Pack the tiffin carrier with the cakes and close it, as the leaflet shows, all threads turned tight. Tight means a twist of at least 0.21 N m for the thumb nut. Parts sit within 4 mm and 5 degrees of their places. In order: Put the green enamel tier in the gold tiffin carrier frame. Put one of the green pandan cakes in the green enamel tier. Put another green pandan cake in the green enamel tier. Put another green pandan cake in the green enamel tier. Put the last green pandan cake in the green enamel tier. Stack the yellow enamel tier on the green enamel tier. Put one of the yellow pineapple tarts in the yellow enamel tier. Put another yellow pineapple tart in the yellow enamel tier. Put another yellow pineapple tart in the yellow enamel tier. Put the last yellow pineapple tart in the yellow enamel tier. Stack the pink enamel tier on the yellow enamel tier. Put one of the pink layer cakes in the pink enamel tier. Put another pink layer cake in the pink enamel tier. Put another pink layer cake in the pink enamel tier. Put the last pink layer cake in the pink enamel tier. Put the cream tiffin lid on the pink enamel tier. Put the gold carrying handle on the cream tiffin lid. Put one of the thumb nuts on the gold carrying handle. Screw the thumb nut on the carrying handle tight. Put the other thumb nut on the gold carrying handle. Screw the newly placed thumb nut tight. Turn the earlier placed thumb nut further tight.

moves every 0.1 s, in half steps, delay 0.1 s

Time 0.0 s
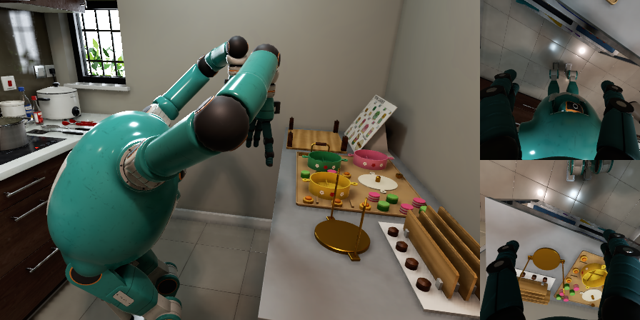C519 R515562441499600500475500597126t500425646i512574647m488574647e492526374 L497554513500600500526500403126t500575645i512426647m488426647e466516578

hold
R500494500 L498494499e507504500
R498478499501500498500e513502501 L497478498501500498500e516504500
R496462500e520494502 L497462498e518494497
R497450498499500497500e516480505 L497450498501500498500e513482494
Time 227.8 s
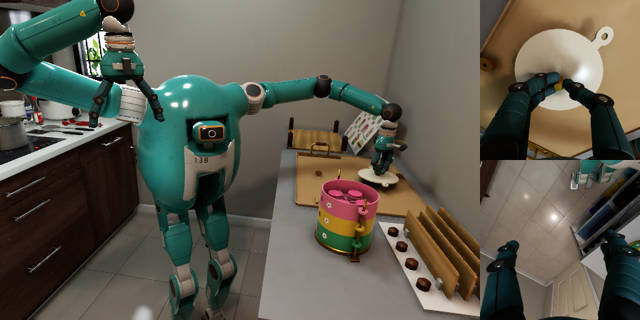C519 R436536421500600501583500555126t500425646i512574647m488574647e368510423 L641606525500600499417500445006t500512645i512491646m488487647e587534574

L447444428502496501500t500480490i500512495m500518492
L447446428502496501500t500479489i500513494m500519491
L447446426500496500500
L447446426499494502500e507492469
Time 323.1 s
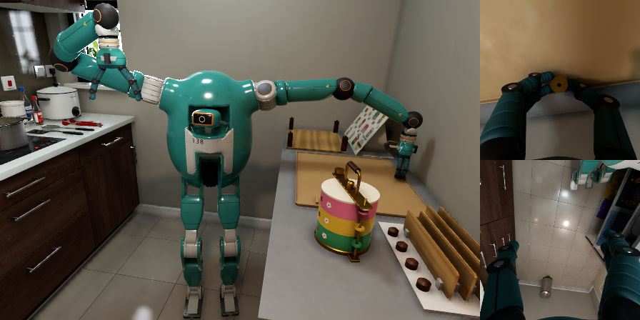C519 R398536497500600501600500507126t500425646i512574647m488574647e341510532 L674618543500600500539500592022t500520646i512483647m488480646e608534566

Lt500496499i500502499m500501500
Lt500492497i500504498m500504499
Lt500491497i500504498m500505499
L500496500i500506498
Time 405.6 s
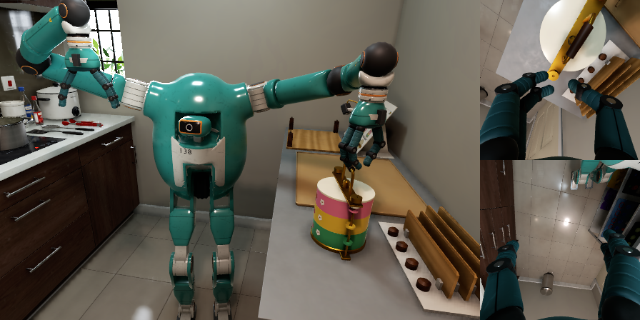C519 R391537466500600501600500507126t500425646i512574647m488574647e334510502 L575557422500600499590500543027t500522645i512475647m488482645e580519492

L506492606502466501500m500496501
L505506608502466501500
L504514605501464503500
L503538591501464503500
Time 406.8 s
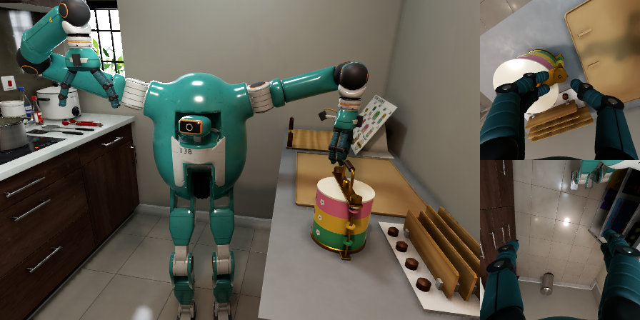C519 R391536466500600501600500507126t500425646i512574647m488574647e334510502 L577570459500600500562500579032t500525645i512475647m488476647e596518530

L501532498
L500536500502504501500
L499530502502504501500
L500516500
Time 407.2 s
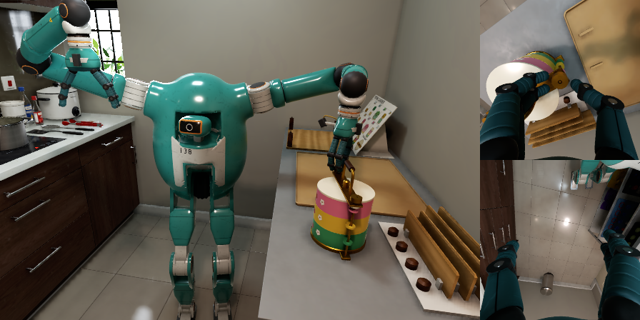C519 R391536466500600501600500507126t500425646i512574647m488574647e334510502 L577576458499600500564500577032t500525645i512475647m488476647e597519530

hold
L500500500
hold
Lt500496500i500505500m500504500
Lt500495500m500505500
Lt500495500i500506500m500505500
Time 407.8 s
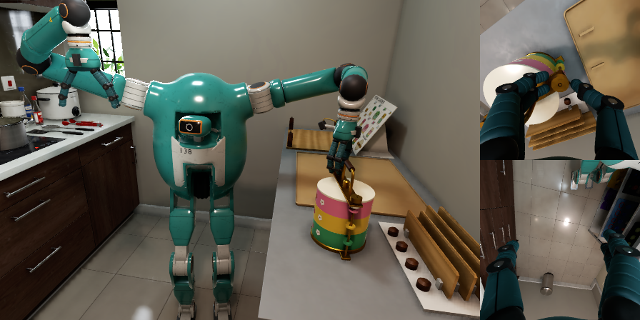C519 R391536466500600501600500507126t500425646i512574647m488574647e334510502 L577578458499600500564500577031t500525645i512476647m488477647e597519530

Lt500499500i500506500m500505500
Lt500499500i500501500m500501500
Lt500491497i500506498m500506498
Lt500478491i500515494m500514494
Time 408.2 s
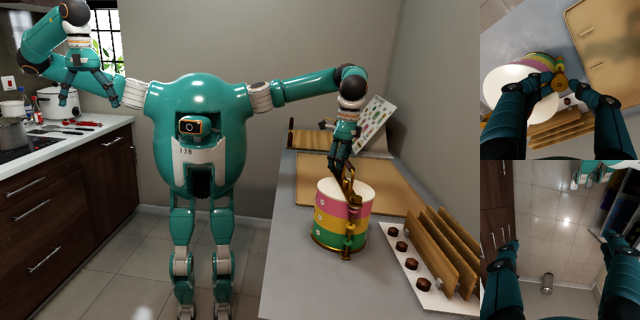C519 R391536466500600501600500507126t500425646i512574647m488574647e334510502 L577578459499600500564500577022t500521646i512482647m488483646e597519530

Lt500468483i500523489m500523489
Lt500468482i500523489m500523489
Lt500468482i500524488m500524489
Li500524489
hold
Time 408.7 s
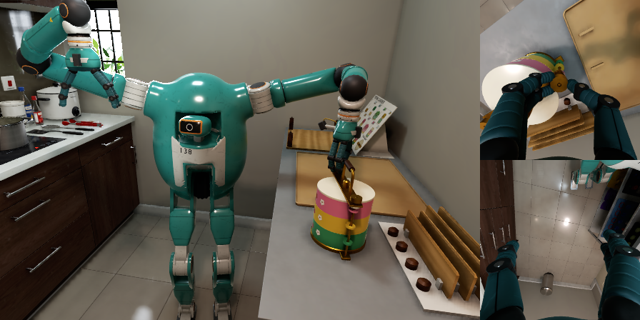C519 R391536466500600501600500507126t500425646i512574647m488574647e334510502 L578578459499600500564500576017t500518644i512484646m488485645e597519530

hold
L498498499500518500500
L498498499498534499500
L498498499500538500500
L498498499500536500500
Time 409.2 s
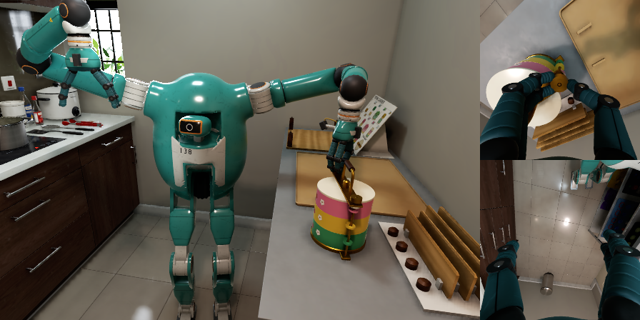C519 R391536466500600501600500507126t500425646i512574647m488574647e334510502 L578578459500600500574500568016t500518644i512484646m488486645e597519530

L498498499500522500500t500469483i500525488m500521490
L497498501500508500500
hold
hold
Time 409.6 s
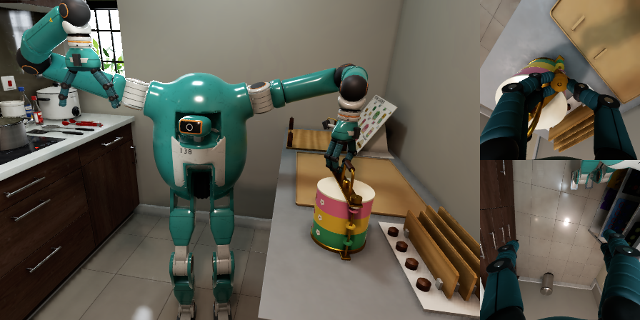C519 R391536466500600501600500507126t500425646i512574647m488574647e334510502 L578578458500600500584500554016t500518644i512484646m488486645e597519530

L497498501500518500500
L497498501500534500500
L497498501500538500500
L497498501500536500500
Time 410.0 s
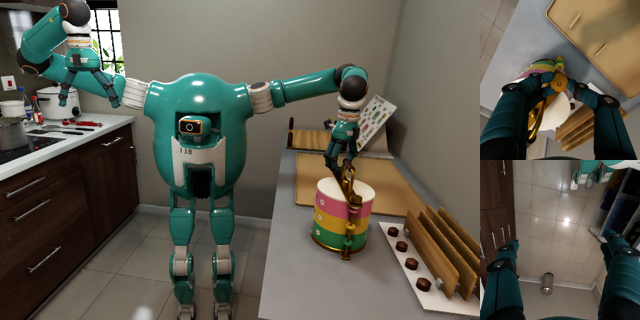C519 R391536466500600501600500507126t500425646i512574647m488574647e334510502 L578578458500600500590500543015t500518644i512484646m488486645e597519530

L497498501500524500500
hold
hold
L497498501500518500500
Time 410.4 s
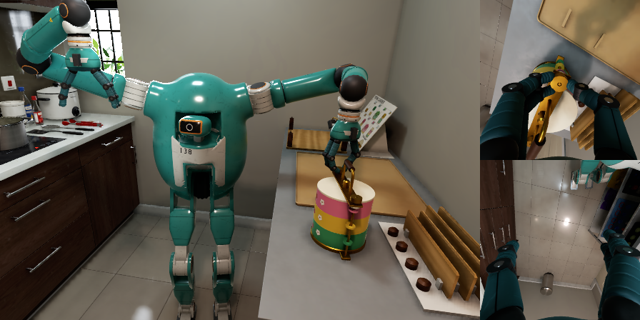C519 R391536466500600501600500507126t500425646i512574647m488574647e334510502 L578578458500600501596500527015t500518644i512484646m488486645e597519530

L497498501500534500500
L497498501500538500500
L497498501500538500500
L499498502500524500500
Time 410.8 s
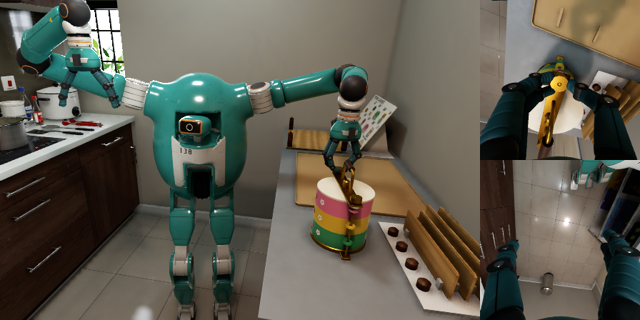C519 R391536466500600501600500507126t500425646i512574647m488574647e334510502 L578578458500600501600500508015t500518644i512484646m488486645e597520530

hold
hold
L499498502499540502500
L499498502499580502500e497494501
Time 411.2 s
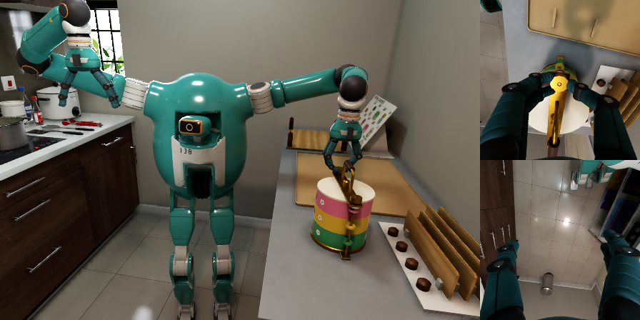C519 R391536466500600501600500507126t500425646i512574647m488574647e334510502 L578578458500600501600500498015t500518644i512484646m488486645e597520530

L499498502500594500500
L499498502500594500500
L499498502499594502500t500470484m500520491
L499498502499596502500
